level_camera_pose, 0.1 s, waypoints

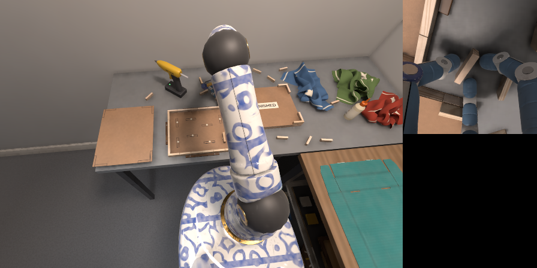R 91 687 595, 0 100 -1, 1 1 100, 28, tips 0 -22 147, 19 11 147, -19 11 147. Base. Head -6 60. Camera 702, 0 87 50, 100 0 0
R523672399500600499501501600028t500500500i500500500m500500500 B500500500 E500500

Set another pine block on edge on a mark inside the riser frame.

R523672399500600499501501600017t500505500i496497500m505497500 E498498
